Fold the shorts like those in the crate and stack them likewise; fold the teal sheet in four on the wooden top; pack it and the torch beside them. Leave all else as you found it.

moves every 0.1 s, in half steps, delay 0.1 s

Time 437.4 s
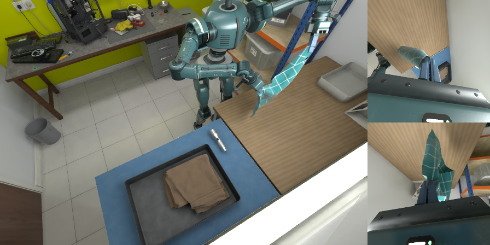C557 R593671408562578508461522589002e486639418 L650639438501589455492455411002e679607530

R474468482484506519500 L535534507510464491500e493492489
R474470482484506519500 L535534507510466491500e492492488
R476468482484504517500 L535534505510464491500
R477468484484504517500 L535534507508464492500
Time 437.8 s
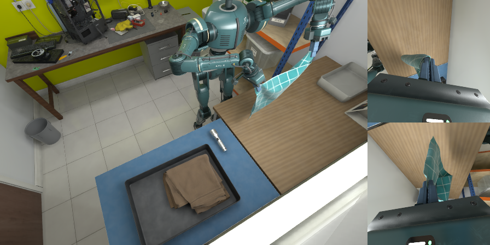C557 R588665404550586496461527588002e487632419 L658647439518591463512461409002e677605528

R474468482482506519500 L535536507508464492500
R474468482482506519500 L536536509510464491500
R476470482484504519500 L531532508510468491500
R484482488491502511500 L520520505505480495500
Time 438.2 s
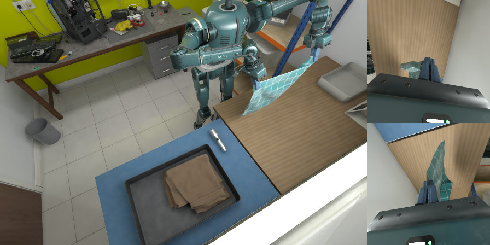C557 R583658401538591483460533585002e488625420 L665654441532592476534465413002e676605524

R495492495 L507506502501492498500
hold
hold
hold
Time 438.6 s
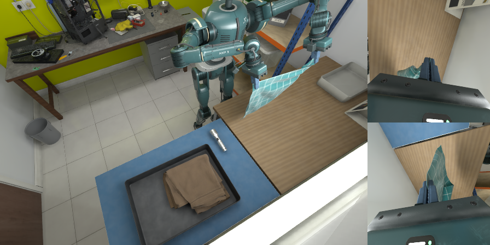C557 R581655399533592479459534585002e489623420 L668657441537591481541466415002e675605522

hold
hold
hold
hold
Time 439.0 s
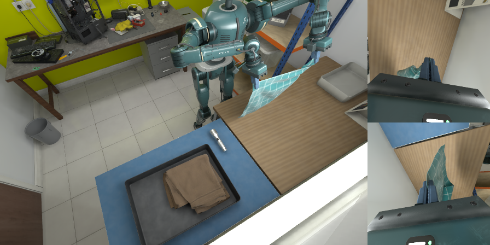C557 R581655399533592479459534585002e489623420 L668656441537591481541466415002e675605522

hold
hold
hold
hold
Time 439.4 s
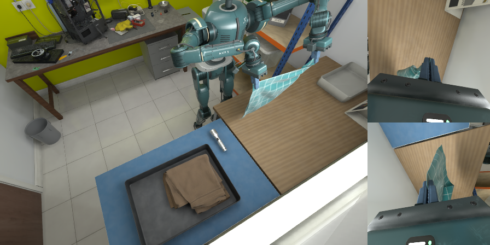C557 R581655399533592479459534585002e489623420 L668656441537591481541466415002e675605522

hold
hold
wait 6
R504478505493504504500e507478504 L493518496495504514500
R508456508486506508500e522462506 L485534490489510528500
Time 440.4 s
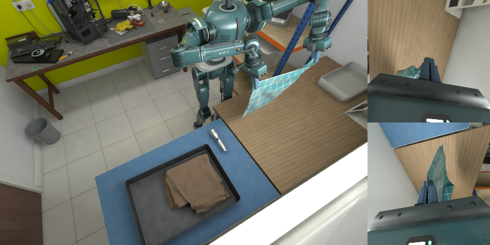C557 R581655399533592479459534585002e489623420 L668656441537591481541466415002e675605522

R511446511482508509500e529454509 L483540490486512533500
R511448511484508509500 L483538490486512533500
R509446510484508509500 L478538489486512533500
R509448510484506509500 L478536489486512531500
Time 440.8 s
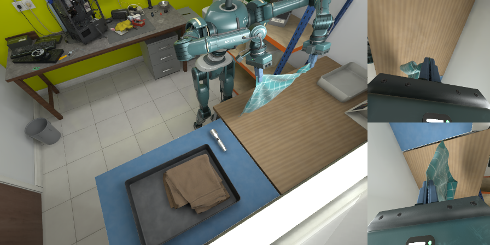C557 R582645401526591467461541582002e494614422 L664664439514595471541467415002e680612527

R509446512482506509500 L480536489486512533500
R509446512482508509500 L483534490486512533500e514536521
R509446510484508509500 L483534490486512533500
R509448510484508509500e531458523 L478534489488510532500
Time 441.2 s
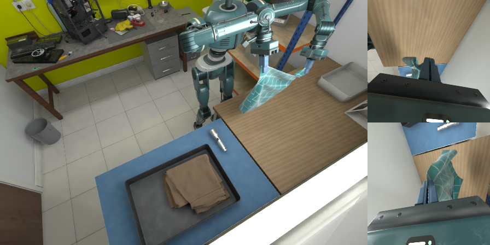C557 R584633404518587455463549579002e501606425 L660672437489591461541469414002e684621531

R512454507483508507500e529460523 L465530485491506534500
R512460507483508505500 L449530479493502535500
R512464507485508504500 L441528475494502537500
R513464509485508504500 L439528473494502537500
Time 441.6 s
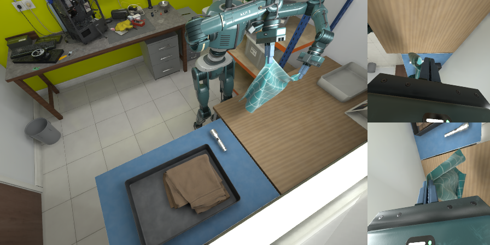C557 R587624406511582444464556575002e508598429 L652679434465583456544473415002e686628532

R515464508483510505500 L439528475494502537500
R515462508483510505500e527464532 L441528475496500538500
R513462509482508503500e523458539 L441526475496500538500
R513462509484508502500e523464539 L441526475495502536500
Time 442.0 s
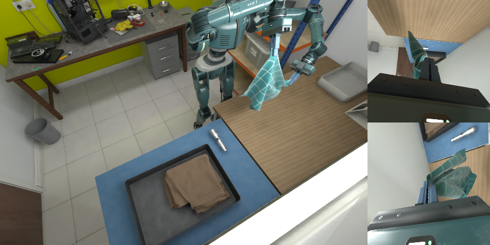C557 R590616408504575434467563570002e514592434 L639685428444568453550483415002e686637527

R513464509485508504500e528466540 L444526476494502537500
R513464509485510504500e529466544 L444526476494502537500
R513462511483510505500e528470540 L444526476496500538500e483582478
R513464509485508504500e527480532 L448522477497500534500e478590481
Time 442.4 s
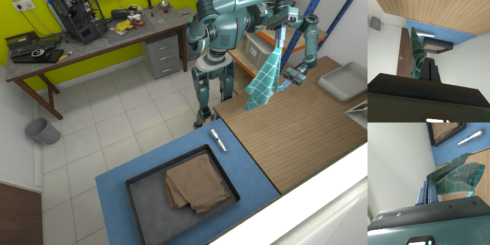C557 R592608410497567426470570564002e520584443 L627691423427548452552493415002e685649521

R507476504490504503500 L469514486498500521500e485558490
R502492501
hold
L501502502500500500500
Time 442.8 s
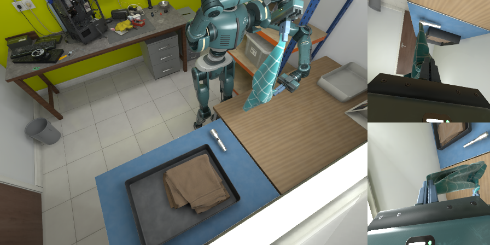C557 R594603411493561421471574560002e524582448 L619694420420534451552500415002e682661518

hold
hold
L500500500
L500500500500500500540
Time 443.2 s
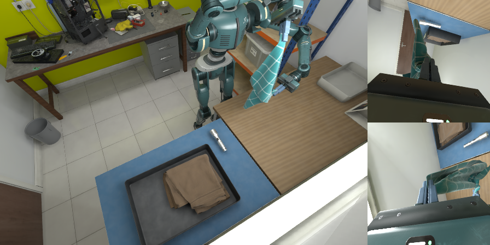C557 R594603411493561421471574560002e524582448 L619694420420534451552500415002e682662518

L500500500500500500540
L500500500500500500540
L500500500500500500535
hold
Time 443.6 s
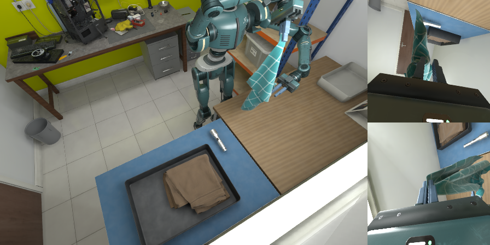C557 R594603411493561421471574560002e524582448 L619694420420534451552500415024e682662518

hold
hold
hold
L502500501500500500505
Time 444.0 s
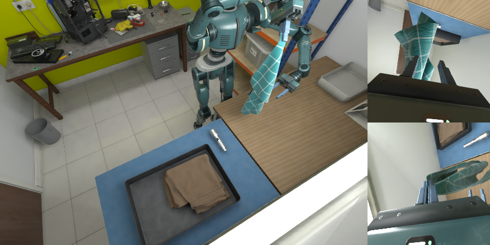C557 R594603411493561421471574560002e524582448 L619694420420534451552500415050e682662518

L520502513e503510518
L540506524500500500506e505518534
L550508530e506514538
L552508531500500500505
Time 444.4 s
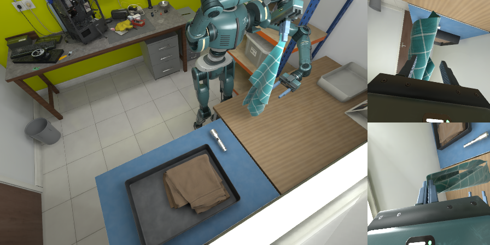C557 R594603411493561421471574560002e524581448 L623695422420534451552500415061e682664522

L552508529e506508536
L547508529e505508532
L529504517e501508518
L510500506
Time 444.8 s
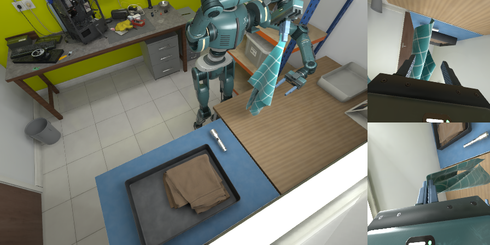C557 R594603411493561421471574560002e524582448 L634697429420534451552500415066e684665530

hold
hold
hold
hold
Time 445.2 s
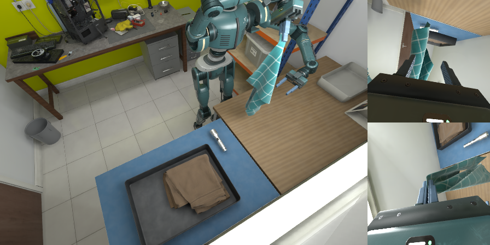C557 R594603411493561421471574560002e524581448 L636697430420534451552500415066e684666531

hold
hold
hold
hold
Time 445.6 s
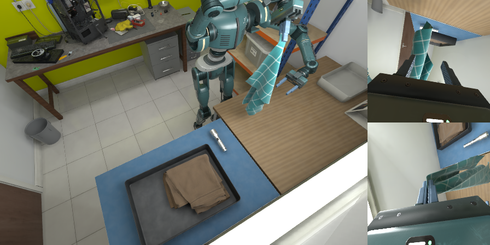C557 R594603411493561421471574560002e524581448 L636697430420534451552500415066e684666531

hold
hold
hold
hold
